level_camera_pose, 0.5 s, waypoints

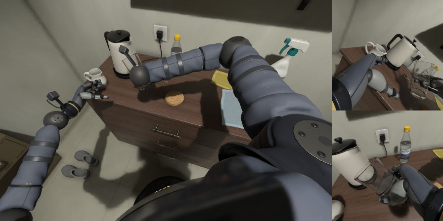R -136 440 520, -54 73 41, 64 4 77, 67, tips 15 5 124, 20 87 125, 4 87 126, -13 87 122, -28 85 109. L -304 458 435, 82 24 52, 54 0 -84, 96, tips 15 12 123, 21 -106 124, 4 -106 125, -12 -107 121, -27 -102 104. Camera 556, 0 83 56, 100 0 0
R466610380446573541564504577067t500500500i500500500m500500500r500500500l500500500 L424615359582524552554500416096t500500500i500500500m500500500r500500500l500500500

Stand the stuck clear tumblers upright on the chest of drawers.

R456610377423547542549502587053t502559481i499464493m501479496r500491499l501495501 L424614359t500500501l499497498
